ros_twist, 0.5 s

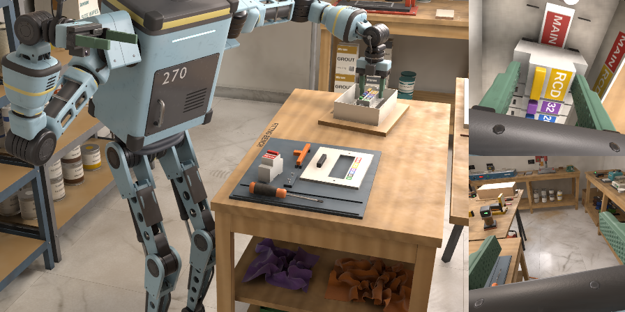R 371 -436 1333, 91 40 -7, 41 -90 15, 110. L 365 632 935, 1 0 -100, 97 25 1, 57. Base. Camera 1456 -1218 1678, -62 65 -43, 73 69 -1

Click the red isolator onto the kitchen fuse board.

right_twist: {linear: {x: 0.000, y: 0.000, z: 0.000}, angular: {x: 0.00, y: 0.00, z: 0.00}}
right_gripper: {position: 0.110}
left_twist: {linear: {x: 0.006, y: -0.064, z: 0.087}, angular: {x: 0.00, y: 0.00, z: -0.16}}
left_gripper: {position: 0.057}
cmd_vel: {linear: {x: 0.000, y: 0.000}, angular: {z: 0.000}}
